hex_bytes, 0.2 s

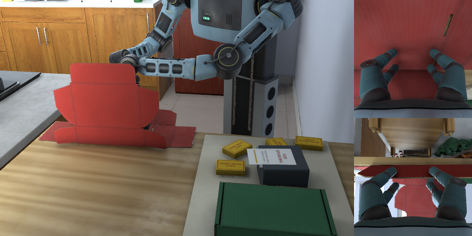R -265 572 1276, -13 56 -81, 99 0 -16, 64, tips 19 -40 131, 19 40 131, -19 40 131, -19 -40 131. L -168 594 1117, -3 98 -20, 99 0 -16, 63, tips 19 40 131, 19 -39 131, -19 -40 131, -19 40 131. Base. Camera 616, -2 44 90, 100 3 0

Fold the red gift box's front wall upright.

6F97FA85D7FF84C8066E280080080080080080080080080080080080080080080080080080068D8008008008007F4802800800800800800800800800800
